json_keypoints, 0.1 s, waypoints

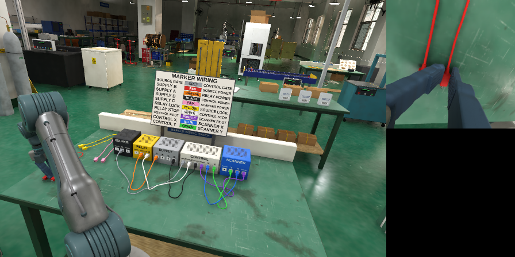R 482 387 815, -3 -27 -96, -10 -96 27, 13. Base. Camera -337 -197 1481, 91 -3 -41, 0 -100 8
{"arm": {"points": [485.7, 419.2, 930.5, 483.6, 403.0, 810.4, 480.2, 371.2, 819.4]}, "base": [0.0, 0.0, 0.000]}

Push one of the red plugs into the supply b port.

{"arm": {"points": [485.2, 418.8, 930.1, 482.5, 395.9, 811.9, 480.4, 376.8, 817.4]}, "base": [0.4, -0.1, 0.000]}
